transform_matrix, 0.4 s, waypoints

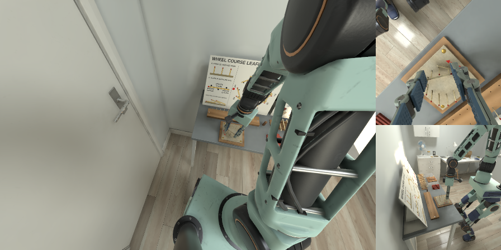R 380 122 82, 0 -1 -100, 25 97 0, 46. Camera -19 168 649, 48 26 -84, 47 -88 0
matrix: -0.969 0.247 0.003 0.380 0.247 0.969 -0.006 0.122 -0.005 -0.005 -1.000 0.082; gripper: 0.046

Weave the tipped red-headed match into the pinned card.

matrix: -0.967 0.256 0.003 0.381 0.256 0.967 -0.006 0.123 -0.005 -0.005 -1.000 0.071; gripper: 0.041
